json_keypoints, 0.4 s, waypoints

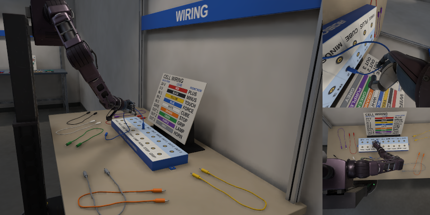R 417 -259 133, 85 -22 -47, 25 97 0, 13, tips 14 22 91, 14 57 91, 6 37 62, -8 34 56, -18 33 50. Base. Camera -29 -1393 481, 45 86 -25, 89 -46 3
{"arm": {"points": [314.9, -232.1, 189.8, 413.2, -274.6, 133.2, 421.6, -243.0, 133.4], "thumb": [14.5, 21.7, 90.8], "index": [14.3, 57.3, 91.3], "middle": [5.5, 36.6, 62.1], "ring": [-8.0, 33.9, 56.1], "little": [-17.9, 32.7, 50.2]}, "base": [0.0, 0.0, 0.000]}

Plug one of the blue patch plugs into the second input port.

{"arm": {"points": [309.0, -231.3, 207.1, 399.1, -272.2, 137.3, 410.4, -242.0, 141.8], "thumb": [14.4, 21.9, 90.8], "index": [14.3, 57.2, 91.3], "middle": [5.5, 36.7, 61.7], "ring": [-8.1, 33.7, 56.2], "little": [-17.6, 32.6, 50.3]}, "base": [-0.1, -0.2, 0.000]}
